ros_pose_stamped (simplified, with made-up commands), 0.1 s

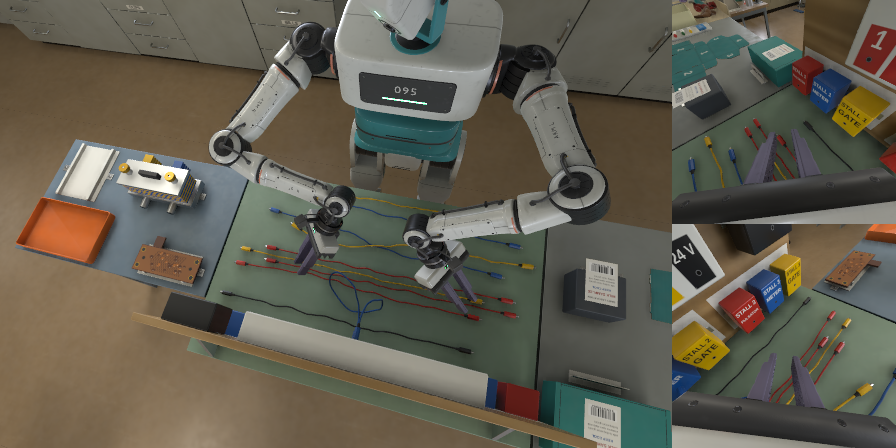R 499 -204 107, 51 -39 -77, -79 -56 -24, 28. L 500 241 134, 35 60 -72, 87 -49 3, 28. Base. Camera 697 63 1096, -32 -19 -93, -25 96 -11
right_pose: {position: {x: 0.4995, y: -0.2038, z: 0.1074}, orientation: {x: 0.815, y: -0.468, z: 0.338, w: 0.046}}
right_gripper: {position: 0.0276}
left_pose: {position: {x: 0.4996, y: 0.2413, z: 0.1342}, orientation: {x: -0.797, y: -0.475, z: -0.329, w: 0.178}}
left_gripper: {position: 0.0276}
base: {forward: 0.0000, left: 0.0000, turn_left: 0.000}

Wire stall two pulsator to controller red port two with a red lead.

right_pose: {position: {x: 0.4945, y: -0.2273, z: 0.1004}, orientation: {x: 0.785, y: -0.516, z: 0.327, w: 0.100}}
left_pose: {position: {x: 0.4942, y: 0.2679, z: 0.1192}, orientation: {x: -0.769, y: -0.517, z: -0.318, w: 0.201}}
base: {forward: 0.0001, left: 0.0000, turn_left: 0.000}
